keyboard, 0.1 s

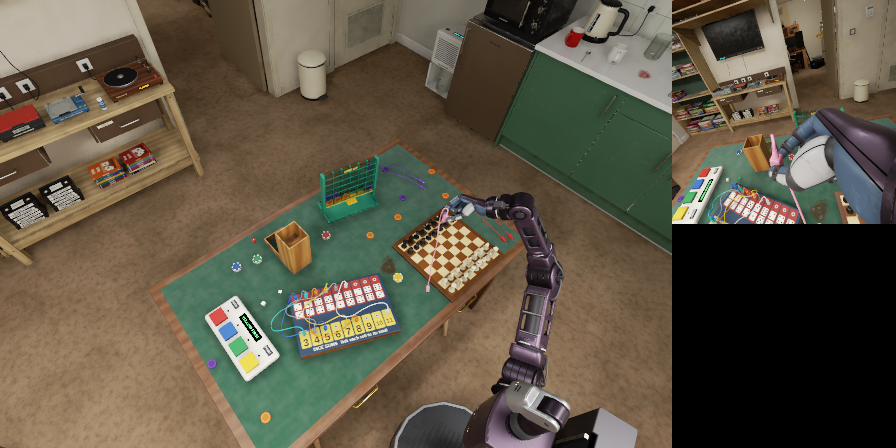R 335 910 687, -76 57 -30, -37 0 93, 2, tips 12 29 104, 14 50 105, 6 37 55, -9 36 49, -18 35 44. Base. Camera 1472, 0 81 59, 100 0 0

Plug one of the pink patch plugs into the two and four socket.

> a1 s1 x2
